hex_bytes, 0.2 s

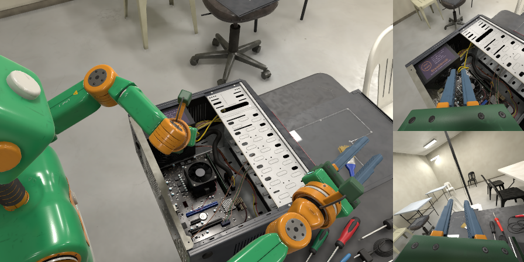R 298 512 373, 73 4 68, 59 45 -67, 27. L -28 702 575, 13 74 66, 98 3 -22, 12. Camera 908, 0 77 64, 100 0 0

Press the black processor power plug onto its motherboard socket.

801805801800800800AA07BC7FC7FF8A97E3752E2D
